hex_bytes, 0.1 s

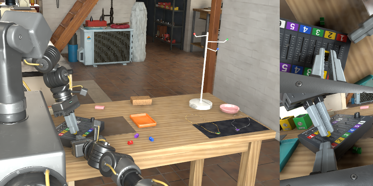R -197 573 1155, -47 15 87, 88 -1 48, 0. L -227 566 1217, 31 95 -10, -35 1 -94, 9. Camera 1483, 1 32 95, 100 -4 0

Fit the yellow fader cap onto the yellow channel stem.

800800800800800800FFF8018007FA800800800FFF
